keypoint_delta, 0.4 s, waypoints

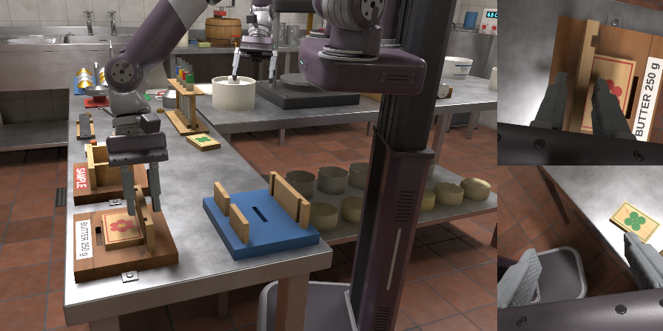R 20 227 1205, -11 73 -67, -99 -2 14, 94. L -167 345 629, 15 92 -37, -93 0 -36, 30. Base. Camera 413, 1 39 92, 100 -3 0

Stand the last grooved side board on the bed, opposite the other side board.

R500500500 L515460502488500501492500491 B500500500
